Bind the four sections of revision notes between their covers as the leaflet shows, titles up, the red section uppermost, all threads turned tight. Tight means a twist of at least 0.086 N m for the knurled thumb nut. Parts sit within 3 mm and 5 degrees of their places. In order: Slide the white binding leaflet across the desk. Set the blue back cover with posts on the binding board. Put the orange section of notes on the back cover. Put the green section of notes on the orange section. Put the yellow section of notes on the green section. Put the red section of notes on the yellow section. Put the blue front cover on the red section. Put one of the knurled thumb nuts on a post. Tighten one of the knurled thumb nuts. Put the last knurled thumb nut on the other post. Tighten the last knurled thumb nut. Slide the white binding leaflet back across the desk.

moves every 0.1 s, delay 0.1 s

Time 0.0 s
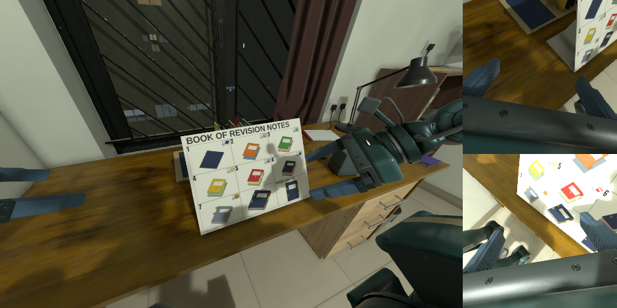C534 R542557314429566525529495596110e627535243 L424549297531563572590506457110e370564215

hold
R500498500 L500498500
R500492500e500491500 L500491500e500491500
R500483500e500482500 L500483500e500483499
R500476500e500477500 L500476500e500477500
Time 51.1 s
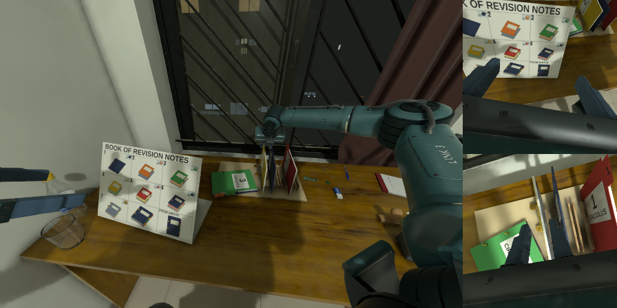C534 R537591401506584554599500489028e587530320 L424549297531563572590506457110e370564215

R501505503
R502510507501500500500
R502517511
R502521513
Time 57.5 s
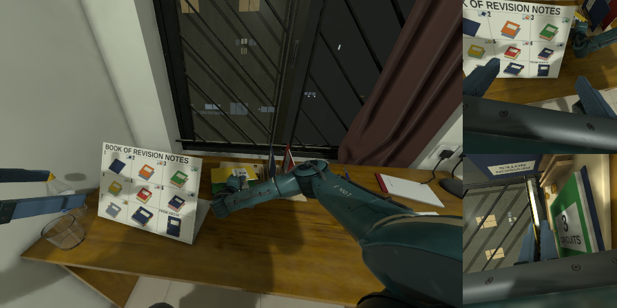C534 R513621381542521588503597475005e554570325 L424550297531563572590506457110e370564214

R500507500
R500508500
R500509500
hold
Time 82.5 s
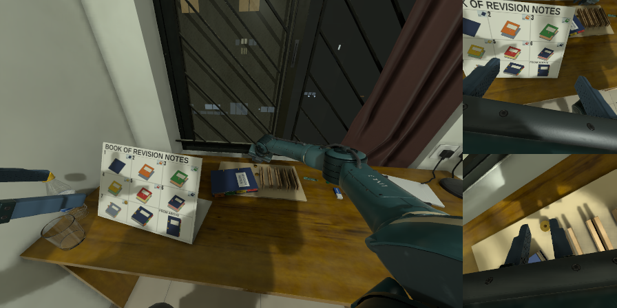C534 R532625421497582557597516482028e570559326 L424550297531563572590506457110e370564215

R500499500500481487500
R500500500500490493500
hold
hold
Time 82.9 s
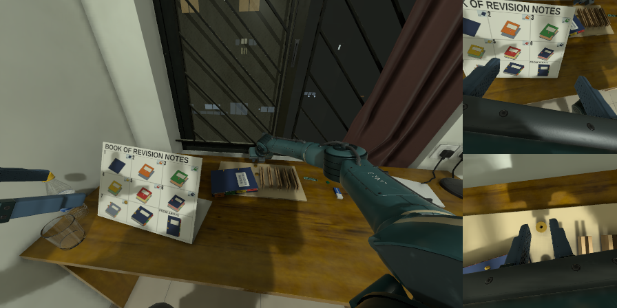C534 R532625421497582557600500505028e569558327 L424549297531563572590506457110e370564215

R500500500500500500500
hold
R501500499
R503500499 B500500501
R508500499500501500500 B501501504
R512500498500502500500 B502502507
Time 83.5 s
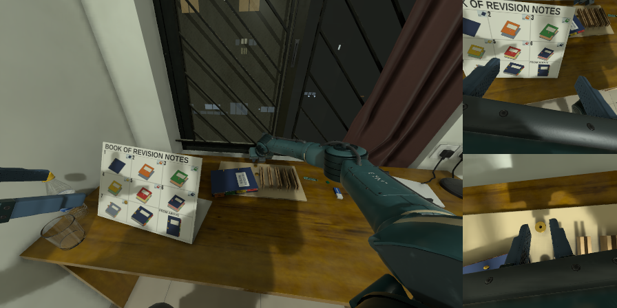C534 R533625421497582557600500505028e570558326 L424549297531563572590506457110e370564215

R516501497500502500500 B502503509
R520501496500502500500 B502503511
R526500494500503500500 B503504513
R528500493500503500500 B504505516
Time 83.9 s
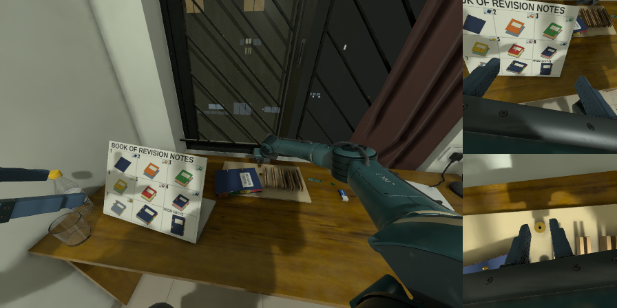C534 R541625419499582557600500501028e576557325 L424549297531563572590506457110e370564214

R531500492500504500500 B504506518
R533500491500504500500 B504506520
R537500490500504500500 B504506521
R539500489500504500500 B505506522
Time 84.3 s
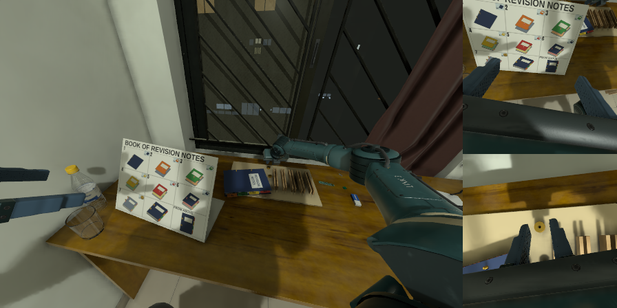C534 R555625416502582557600500496028e586556321 L424549297531563572590506457110e370564214

R540500488500505500500 B505507523
R540500487500505500500 B505507524
R540500486500505500500 B505507524
R540500486500505500500 B505507523
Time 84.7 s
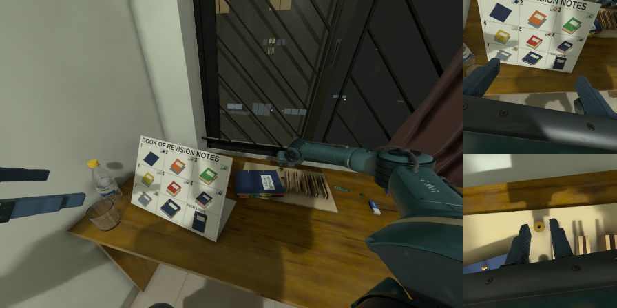C534 R572625411506582557599500489028e597554314 L424549297531563572590506457110e370564214

R539500486500505500500 B505507523
R537500485500504500500 B505506522
R536500484499504500500 B505506522
R534500485499504500500 B505506521
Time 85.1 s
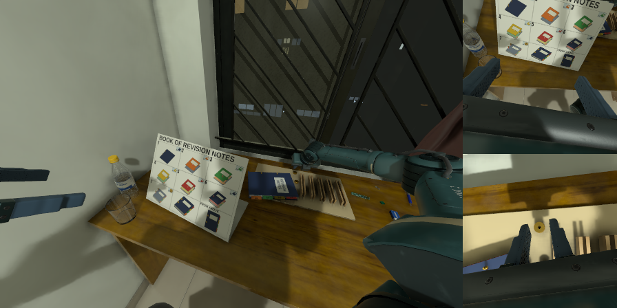C534 R588625404510582556598500482028e605552307 L424549297531563572590506457110e370564214

R529500486500504500500 B504506519
R527500487500503500500 B503505516
R524500488500503500500 B503504514
R520500490500503500500 B503504513
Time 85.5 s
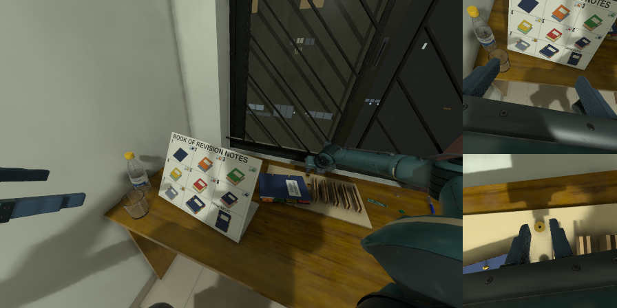C534 R601625399513582555597500477028e611551301 L424549297531563572590506457110e370564214

R516501492 B503503511
R512500494500501500500 B502502508
R509500495500501500500 B501501505
hold
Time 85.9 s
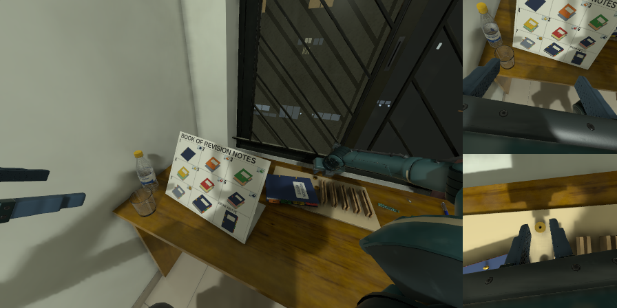C534 R607625395515582555597500474028e614550297 L424549297531563572590506457110e370564215

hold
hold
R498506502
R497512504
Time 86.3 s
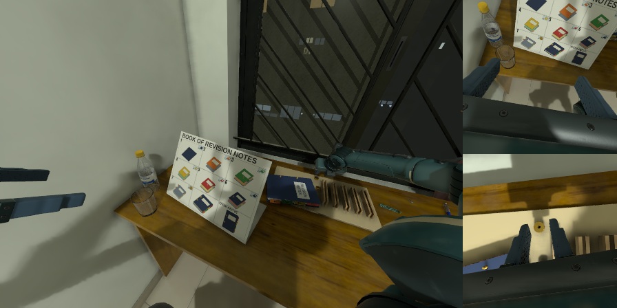C534 R608625395515582555597500474028e613550297 L424549297531563572590506457110e370564215

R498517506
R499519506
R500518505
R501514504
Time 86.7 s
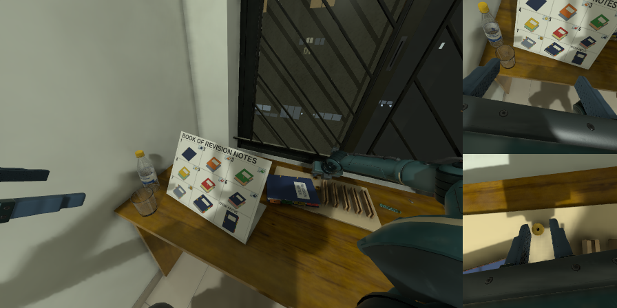C534 R607632397515582555597500474028e610553301 L424549297531563572590506457110e370564215

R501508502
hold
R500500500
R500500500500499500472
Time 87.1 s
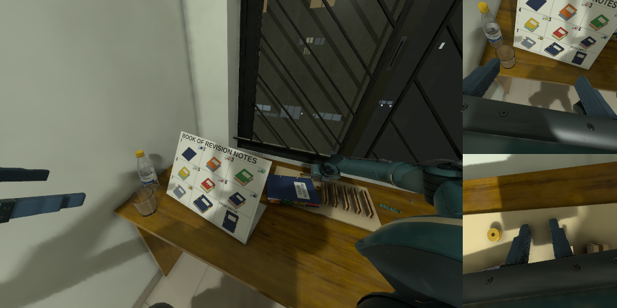C534 R607635398515582555597500474028e609554302 L424549297531563572590506457110e370564215

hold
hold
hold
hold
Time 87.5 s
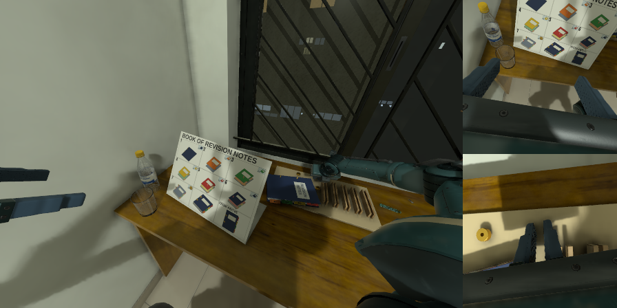C534 R607635398514582555597500475003e609554302 L424549297531563572590506457110e370564215

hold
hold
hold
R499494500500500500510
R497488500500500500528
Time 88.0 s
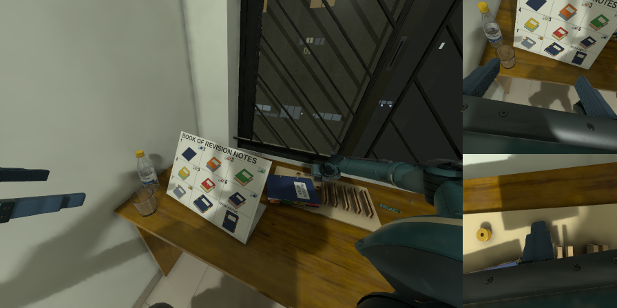C534 R607635398514582555597500475000e609554302 L424549297531563572590506457110e370564215

R493481501
R488479502500501500518
R478484506
R469493510500500500500
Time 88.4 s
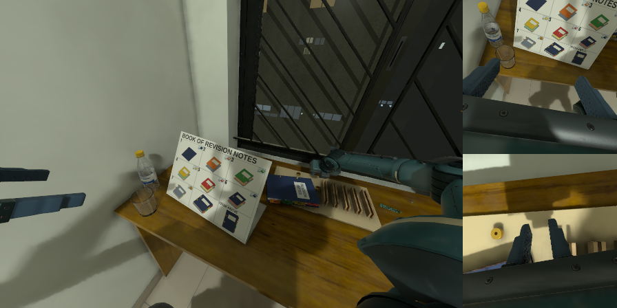C534 R603627399515582555597500474030e610552302 L424549297531563572590506457110e370564215

R465498513
R468500512
R475500509
R484500506
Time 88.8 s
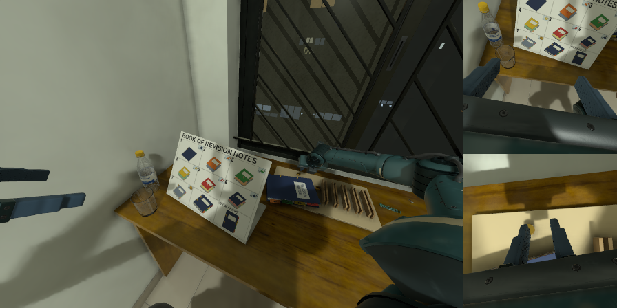C534 R589626403515582555597500474030e604554307 L424549297531563572590506457110e370564215

R492500503
hold
hold
hold
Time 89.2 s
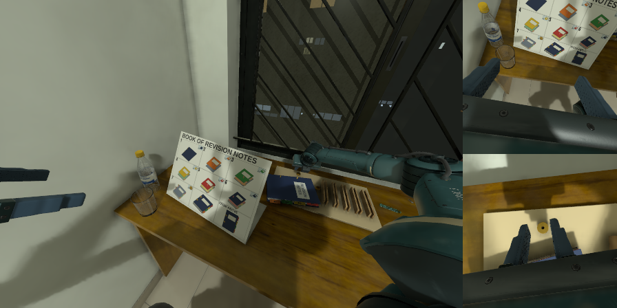C534 R586626405515582555597500474030e603555308 L424549297531563572590506457110e370564215

R500505500
R501511501
R501516503
R502517504
R502515504
